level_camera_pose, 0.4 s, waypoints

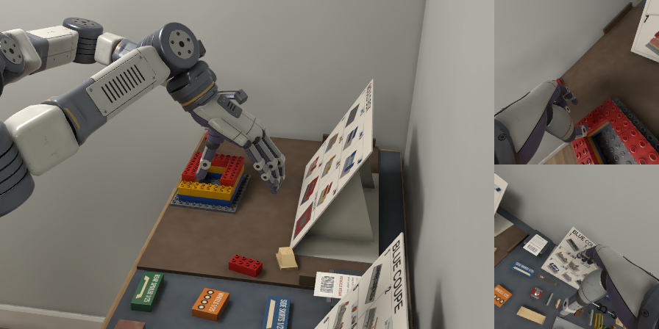R -1 518 977, 0 100 0, 99 0 -17, 96, tips 15 -12 123, 21 106 124, 4 106 125, -13 107 122, -28 104 102. L -55 777 1643, -1 100 0, -30 0 -95, 29, tips 15 -16 124, 15 -77 125, 7 -43 72, -10 -41 62, -21 -40 56. Base. Camera 1742, 1 45 89, 100 -2 0
R500630494500600500599500483096t500500500i500500500m500500500r500500500l500500500 L486694661499600500470500405029t500500500i500500500m500500500r500500500l500500500 B500500500

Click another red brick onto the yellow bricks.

L484693678500600499431499427028m500500503r500501503l501500503
